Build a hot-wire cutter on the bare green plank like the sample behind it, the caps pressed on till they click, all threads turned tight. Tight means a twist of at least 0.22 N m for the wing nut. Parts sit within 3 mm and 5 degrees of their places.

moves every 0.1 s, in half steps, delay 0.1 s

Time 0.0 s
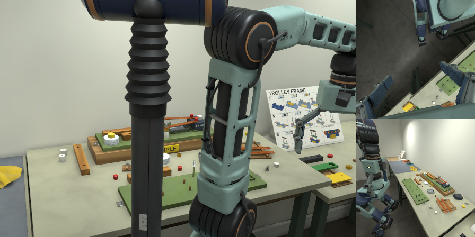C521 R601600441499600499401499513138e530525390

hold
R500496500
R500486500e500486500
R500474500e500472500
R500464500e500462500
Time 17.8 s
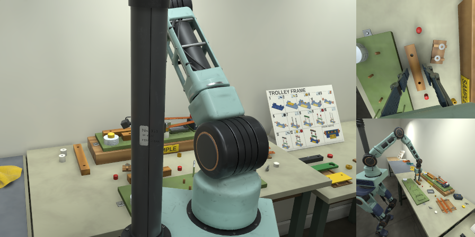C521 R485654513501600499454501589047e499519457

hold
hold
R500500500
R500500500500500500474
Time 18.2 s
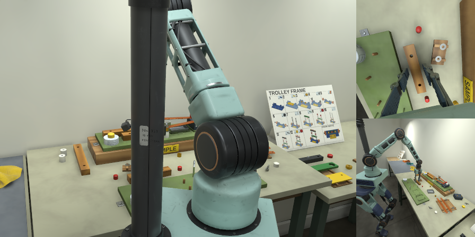C521 R485656513500600499454501589047e499520458

hold
hold
hold
hold
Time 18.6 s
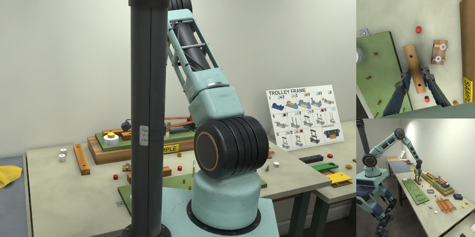C521 R485656513500600499454501589029e499520458

hold
hold
hold
R503476499
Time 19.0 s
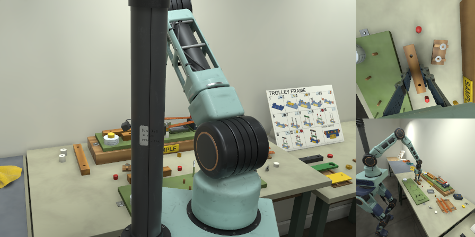C521 R485656513500600499454501589029e499520458

R505450494e516468477
R519434476e524450463
R535434457501502498500e528442449
R547442443
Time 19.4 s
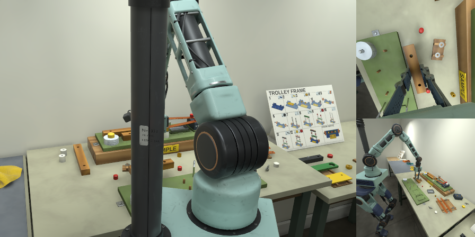C521 R489645510500600500455500589029e502513453

R553454435498504499500
R554462433
R555466432498504499500
R554478433498504499500
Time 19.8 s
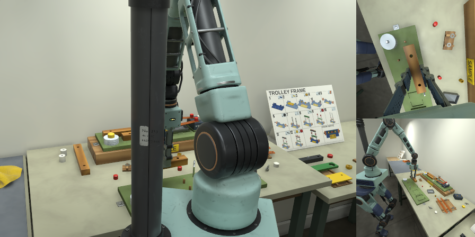C521 R500635495500600500457500590029e510501440

R549496440498504499500
R533528461
R515554483
R505558496
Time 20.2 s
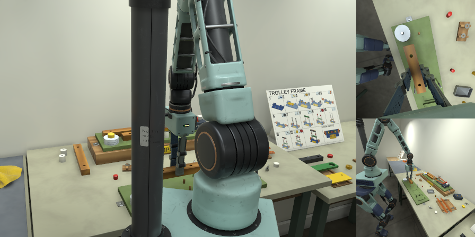C521 R509637484500600500459500591029e516495433

R500548500
R500524500
R500508500
hold
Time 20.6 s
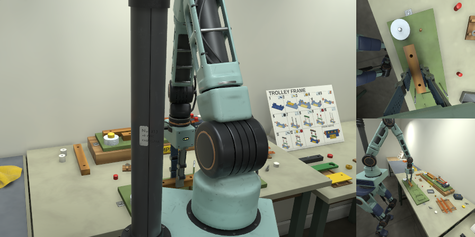C521 R509646484501600499459501591029e513500441

hold
hold
R500506500498500499500
R498516499
R498520499
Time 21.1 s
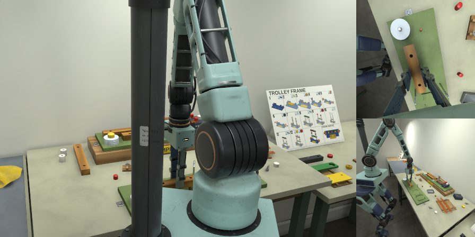C521 R509647484501600499459502591029e513500441

R500518500
R500518500
R500518500499500502500
R500510500
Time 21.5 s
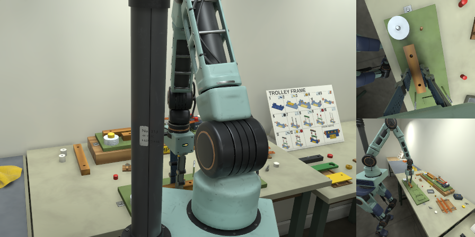C521 R509651484501600499459502591029e512503445

hold
hold
hold
R500500500500500500513
hold
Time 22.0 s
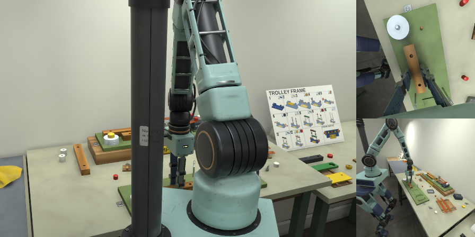C521 R509652484500600498459502591029e513504446

hold
hold
hold
hold
R500472500500500500531
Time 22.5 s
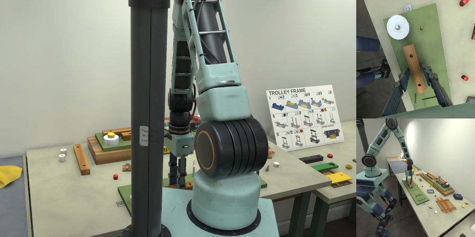C521 R509652484500600498459502591042e513504446

R501440503500498500500
R508420515500492500500
R516420535500484500500
R528446564500468500500
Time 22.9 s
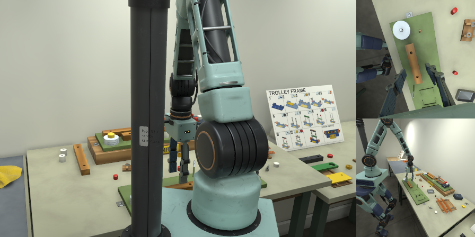C521 R510639487500600499455501589070e515498438

R538478587500456500500
R544498599498452499500
R545504602500450500500
R546506600502450501500
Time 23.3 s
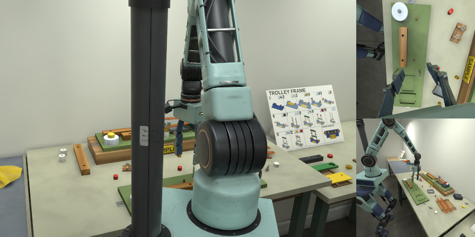C521 R518634506500600498429502570073e520500443

R544506599503450499500
R542506598503450499500
R542506598502452501500
R545506597502452501500
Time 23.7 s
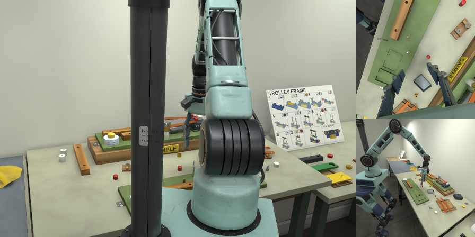C521 R528635527500600498407501538073e527510457

R542510593503452499500
R536524584503456499500
R529538571502464501500
R520548544502480501500
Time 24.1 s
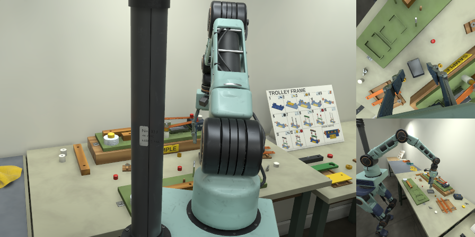C521 R536639547500600498400501504073e535525470

R507550517503492499500
R498530504
hold
R500500500
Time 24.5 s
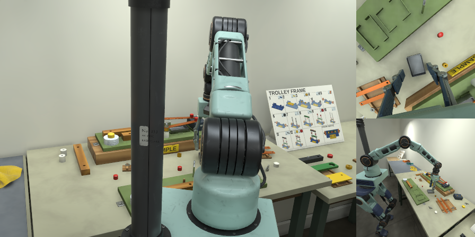C521 R538647551500600499400500497073e537534475

hold
R500500500
hold
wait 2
R498520499
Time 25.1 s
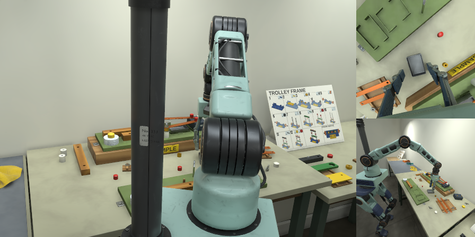C521 R538647551501600499400501498073e537534475

R496540498502498501500
R496546500
R498538499500500500500
R500524500
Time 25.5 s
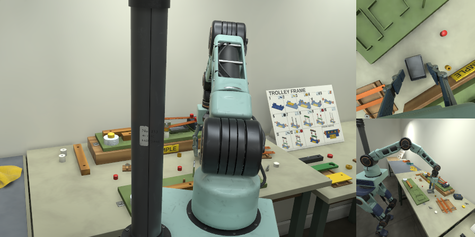C521 R537655551500600500400500497073e537537476

hold
hold
hold
R500500500500500500478
hold
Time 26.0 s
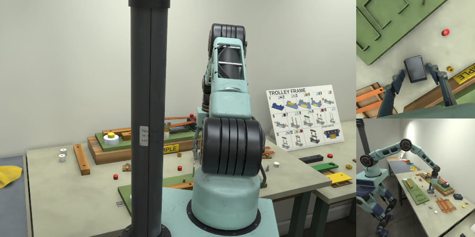C521 R538657551500600499400500497073e537539477

hold
hold
hold
hold
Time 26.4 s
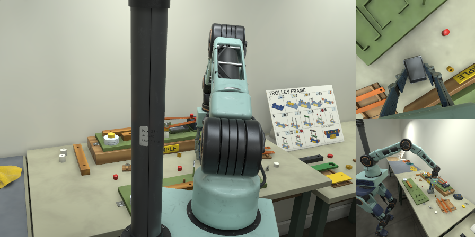C521 R538657551500600499400500497055e537539477

R500500500500500500495
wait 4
R500476496500504500500
R501454485500512500500
R507448456500532500500
R511460429500552500500
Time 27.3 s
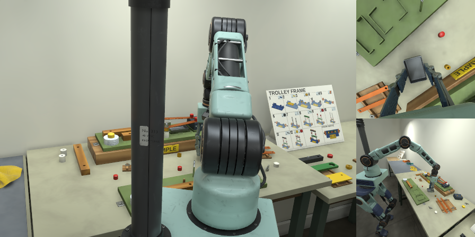C521 R538651548500600500400500504055e536535475

R514472415500564500500
R515484409497570501500
R515492409497572501500
R515494409498572499500
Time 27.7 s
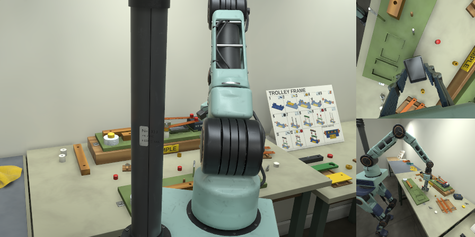C521 R541646529500600500415500552055e534519465

R514498411498568499500
R514504415498564499500
R511516438500548500500
R507526461499532502500
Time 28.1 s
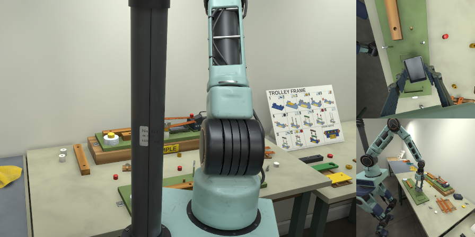C521 R544646510501600500450500587055e530509456

R504520479497516501500
R502508492
hold
hold
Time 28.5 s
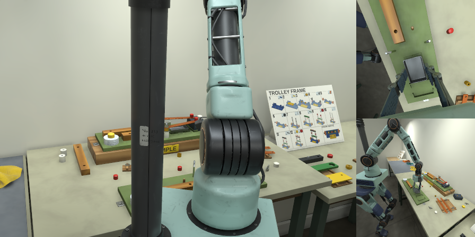C521 R545649506501600499460501592055e530509456

hold
R499502502490498502500
R499506502483498503500
R499508502486500502500
R500508500493500501500
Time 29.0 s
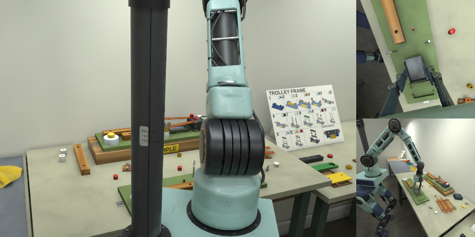C521 R545650507500600493459506591055e530512459

R500508500
R499508502
R502502505
R503500508502500501500
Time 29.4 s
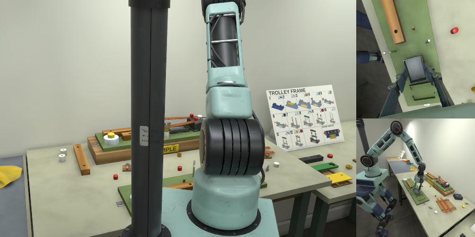C521 R545652507499599489459509591055e530514461

R502502505506500501500
R501504503513500497500
R499504502513500496500
R500504500513500497500
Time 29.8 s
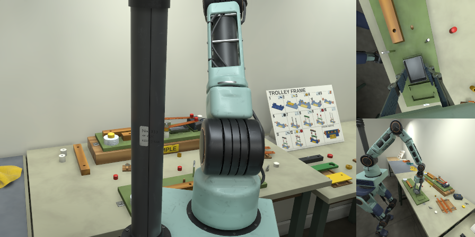C521 R545652507499600494459505591055e530513460

R500502500
R498502499
hold
hold
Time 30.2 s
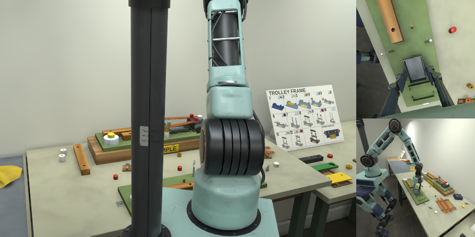C521 R545653507500600499459501591055e530511458

R498502499500498500513
hold
R500500500
hold
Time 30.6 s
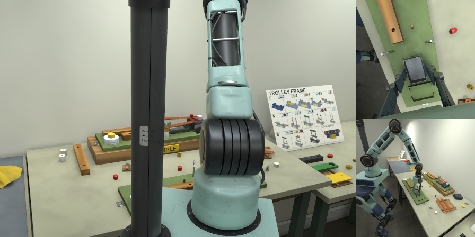C521 R544653507501600499458501591066e530512458

hold
hold
R500472500
R500442500
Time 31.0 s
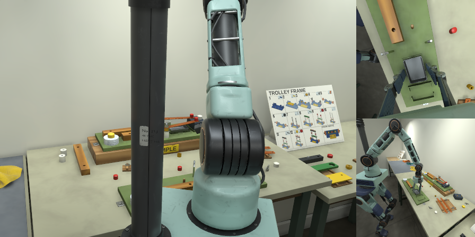C521 R545652507501600499458501591068e530511458

R501416498
R501406498
R500418500
R500442500
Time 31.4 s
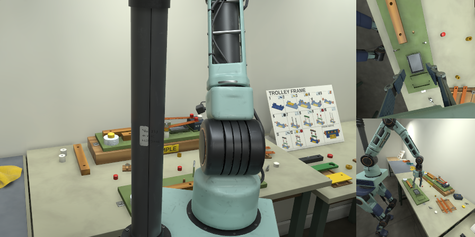C521 R545634507501600500458500591068e529503448

R502470501
hold
hold
hold
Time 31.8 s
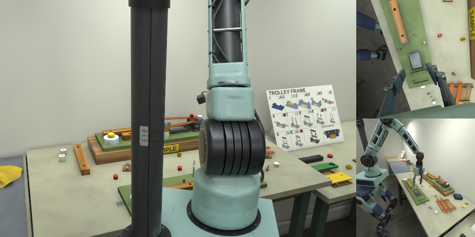C521 R545628507501600499458501591068e529500443

B500500501
B503502507
B507507519
B512512534
B517516546
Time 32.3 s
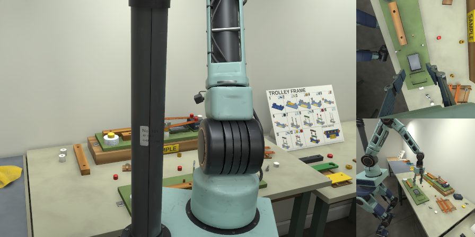C521 R541628509500600499456501590068e526500445

B520519556
B523522564
R498500499 B524524570
B525525573
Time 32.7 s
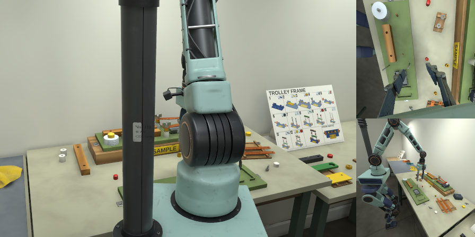C521 R513628518501600499442501581068e509500453

B525524572
B524523569
B522521563
B519519554
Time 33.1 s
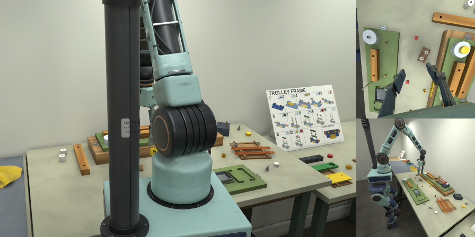C521 R475628523501600499425501567068e486500459

B515515543
B511510530
B506505517
hold
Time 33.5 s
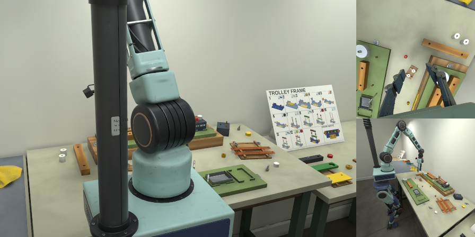C521 R451628522501600500417501556068e470500459

hold
hold
hold
hold
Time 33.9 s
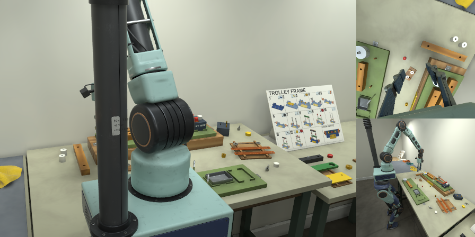C521 R450628521501600500416501555068e470500459

R478506507500500500472
R453512517
R430518523
R418520528
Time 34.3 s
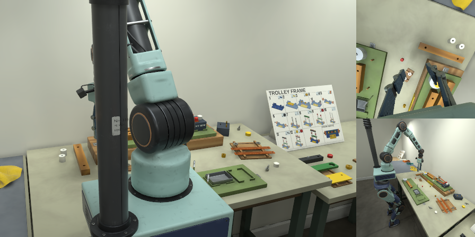C521 R445630523501600500416501555068e467502461

R411522529
R410522530
R410520530
R413522530
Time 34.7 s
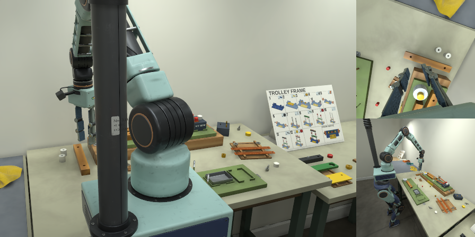C521 R426634529502600499416502555040e456511467

R417526527
R424530526501500503500
R443536520
R464538513
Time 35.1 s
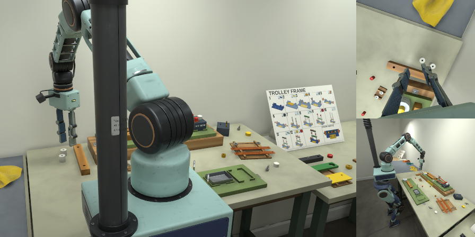C521 R408640536502600499416502555040e446524472

R484524505
hold
R500498500
hold
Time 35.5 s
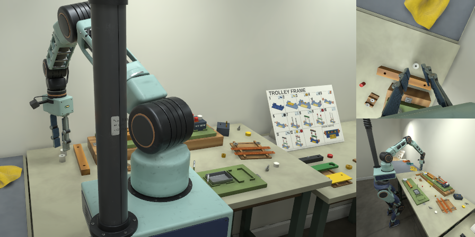C521 R403645537501600499416501555040e443530475

hold
R500514500
R500530500
R499540502
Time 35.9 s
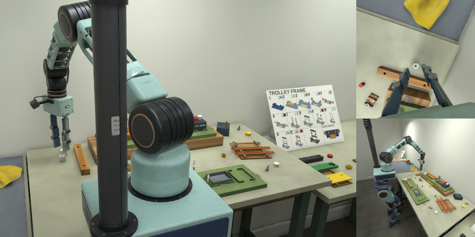C521 R403646537501600500416501555040e443530475

R499540502
R500538500
R498530499
R498516499
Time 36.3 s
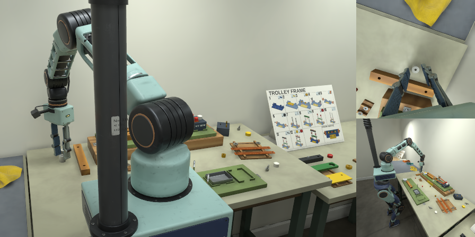C521 R403656537501600499416501555040e441536477

R500504500
hold
hold
R500500500500500500474
hold
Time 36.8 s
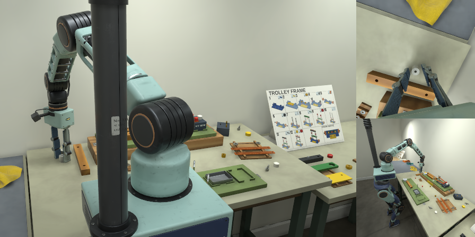C521 R403657537501600500416501555040e441536477

hold
hold
hold
hold
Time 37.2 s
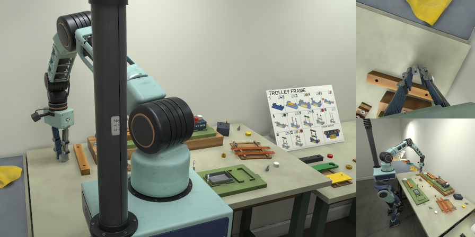C521 R403657537501600500416501555021e441536477

R500500500500500500491
hold
hold
hold
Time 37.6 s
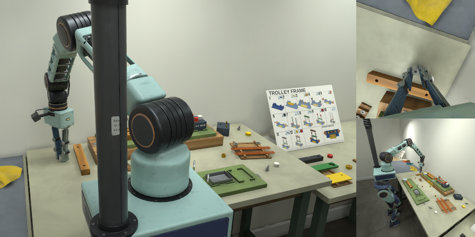C521 R403657537501600500416501555020e441536477

hold
R500472500
R504444500
R525428495
R549432487
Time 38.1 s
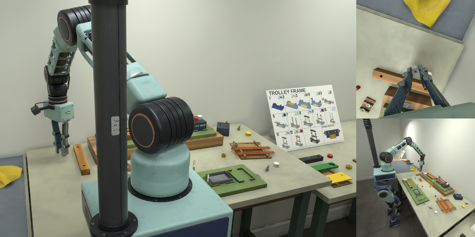C521 R405647537501600500416501555020e444529475

R574450484
R592472482
R602484480
R601488478
